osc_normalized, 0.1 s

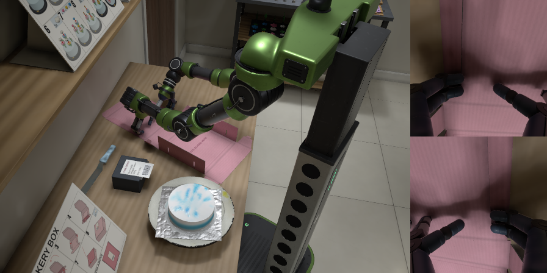R 659 -76 9, 0 20 -98, -2 -98 -20, 40, tips 0 -31 130, 12 26 130, -12 26 130. L 661 60 5, 1 -1 -100, 0 -100 1, 45, tips 0 32 129, 12 -31 130, -12 -31 130. Base. Camera -280 1068 1221, 38 -63 -68, -83 -56 5

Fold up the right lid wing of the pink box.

[-0.001, 0.002, -0.008, -0.049, -0.002, 0.000, 0.25, 0.000, 0.000, 0.000, 0.000, 0.008, -0.002, 0.000, 0.006, -0.002, 0.000, 0.000, 0.000, 0.000, 0.000, 0.000, 0.29, 0.000, 0.000, 0.000, 0.000, 0.000, 0.000, 0.000, 0.000, 0.000, 0.000, 0.000, 0.000]
